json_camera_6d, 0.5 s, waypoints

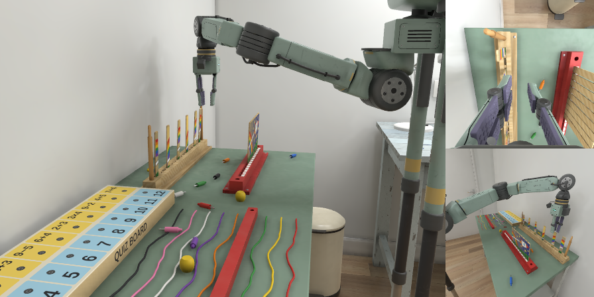R -54 -167 1497, 1 97 23, 98 4 -21, 25. Base. Camera 1145, 0 -97 -23
{"arm": {"position": [-0.054, -0.167, 1.497], "rotation": [0.214, -0.231, 0.949, 0.977, 0.044, -0.209], "gripper": 0.025}, "base": [0.000, 0.000, 0.000]}

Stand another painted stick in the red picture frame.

{"arm": {"position": [-0.088, -0.151, 1.558], "rotation": [0.213, -0.237, 0.948, 0.977, 0.049, -0.207], "gripper": 0.025}, "base": [0.000, 0.000, 0.000]}
